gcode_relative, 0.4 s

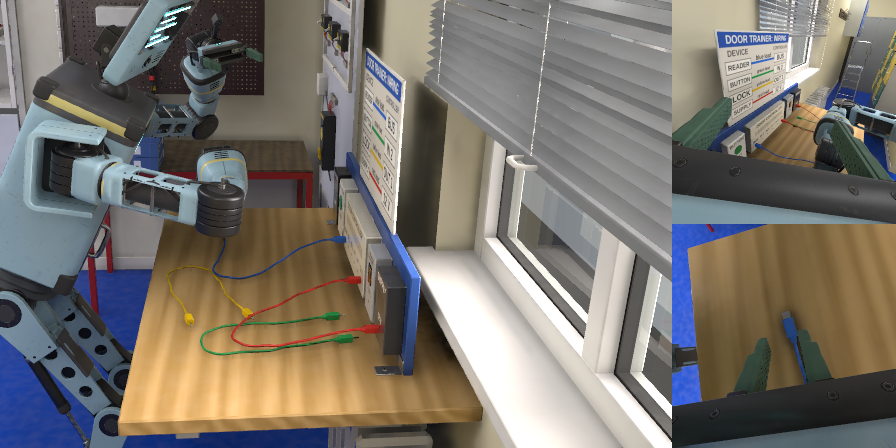R 352 50 72, -1 58 -81, 100 1 0, 32. L 403 139 444, 48 -87 -7, -87 -47 -15, 110. Base. Camera 422 -1914 764, 11 93 -35, 99 -11 4

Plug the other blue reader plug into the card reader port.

T1 G91 G1 X-1.4 Y1.5 Z-2.2 A0.0 B0.0 C0.0 S28.9
